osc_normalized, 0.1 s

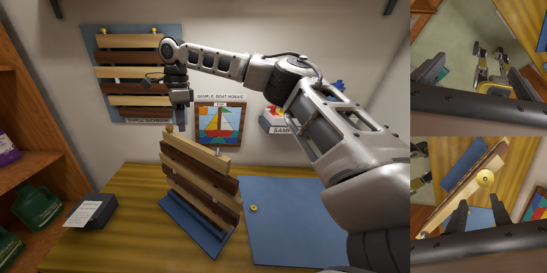R 525 -208 388, 0 0 -100, 97 -24 0, 40. L 330 219 446, 0 0 -100, 0 -100 0, 110. Base. Head -32 29. Camera 117 -48 579, 74 -47 -48, -53 -85 0

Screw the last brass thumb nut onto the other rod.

[0.000, 0.000, 0.000, 0.000, 0.000, 0.000, 0.28, 0.000, 0.000, 0.000, 0.000, 0.000, 0.000, -1.00, 0.000, 0.000, 0.000, 0.000, 0.000]
